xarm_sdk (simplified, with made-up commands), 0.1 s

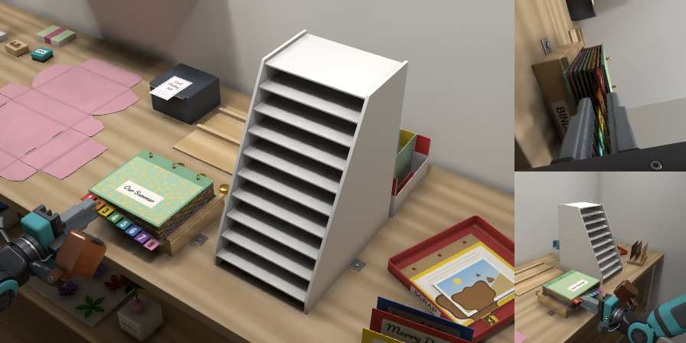R 674 -2 69, 99 -17 0, 0 0 100, 15. Base. Camera -3 -709 884, 69 37 -62, 46 -89 -2
arm.set_servo_cartesian([673.7, -2.1, 68.6, 90.2, 0.3, 80.4])
arm.set_gripper_position(115)
base.move(0.0, 0.0, 0.0)

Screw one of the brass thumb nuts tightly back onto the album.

arm.set_servo_cartesian([661.6, 1.5, 92.6, 95.8, 5.8, 83.8])
base.move(-0.1, 0.0, 0.0)
